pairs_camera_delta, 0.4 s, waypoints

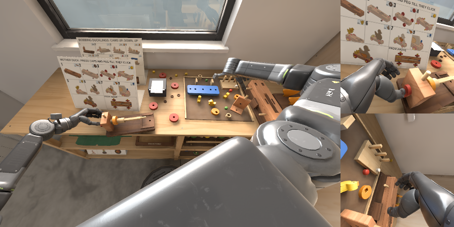R 454 -183 688, 65 60 47, 40 -79 45, 64, tips 15 7 125, 21 86 126, 4 86 126, -12 87 122, -27 88 109. L -380 29 629, 72 27 63, 16 82 -54, 40, tips 15 -19 124, 21 -75 125, 4 -75 125, -12 -75 122, -27 -77 110. Base. Head -27 55. Camera 607, 1 -55 -83

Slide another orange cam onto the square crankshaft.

R: position x=+16 y=+51 z=+69 rotation rx=-0.1 ry=+0.8 rz=-0.4 grip=+1 index index_x=+0 index_y=+0 index_z=+0 middle middle_x=+0 middle_y=+0 middle_z=+0 ring ring_x=+0 ring_y=+0 ring_z=+0 little little_x=+0 little_y=+0 little_z=+0 | L: position x=+1 y=+0 z=+0 rotation rx=+0.0 ry=+0.0 rz=-0.1 grip=-1 thumb thumb_x=+2 thumb_y=-1 thumb_z=+0 index index_x=+1 index_y=+0 index_z=+0 middle middle_x=+0 middle_y=+0 middle_z=+0 ring ring_x=+0 ring_y=-1 ring_z=+0 little little_x=+0 little_y=+0 little_z=+0 | base forward=+0 left=+0 turn_left=+0.0 | head pan=-0.1 tilt=+0.0
